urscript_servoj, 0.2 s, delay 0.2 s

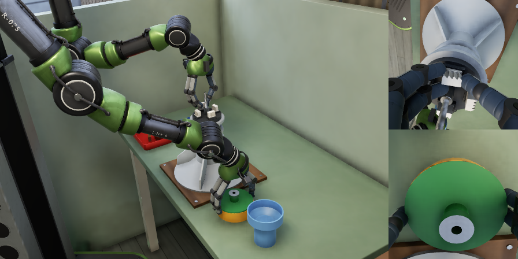R joints -19 21 41 21 -24 151, 570 -36 44, 0 0 -100, -85 -53 0, 100, tips 0 -57 145, 12 60 147, -12 60 147. L joints -4 -6 112 -15 -76 -137, 474 195 252, -2 -20 -98, 80 58 -13, 14, tips 0 17 145, 12 -17 147, -12 -12 145. Torso joints 758. Base. Camera 580 -921 759, -11 87 -47, 99 8 -8
servoj([-0.3317, 0.3643, 0.7122, 0.3606, -0.4111, 2.6342]) # right
rq_move(54) # right
set_thumb([0.000, -0.057, 0.145]) # right
set_index([0.012, 0.060, 0.147]) # right
set_middle([-0.012, 0.060, 0.147]) # right
servoj([-0.0659, -0.0999, 1.9503, -0.2627, -1.3284, -2.3910]) # left
rq_move(226) # left
set_thumb([0.000, 0.017, 0.145]) # left
set_index([0.012, -0.017, 0.147]) # left
set_middle([-0.012, -0.012, 0.145]) # left
set_torso([0.758])
set_base([0.000, 0.000, 0.0000])

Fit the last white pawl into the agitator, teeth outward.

servoj([-0.3318, 0.3635, 0.7151, 0.3587, -0.4128, 2.6363]) # right
rq_move(84) # right
set_thumb([0.000, -0.039, 0.146]) # right
set_index([0.012, 0.044, 0.148]) # right
set_middle([-0.012, 0.043, 0.148]) # right
servoj([-0.2076, -0.0799, 1.9070, -0.5018, -1.3719, -2.3143]) # left
rq_move(254) # left
set_thumb([0.000, 0.013, 0.144]) # left
set_index([0.012, -0.011, 0.145]) # left
set_base([0.000, 0.000, 0.0003])
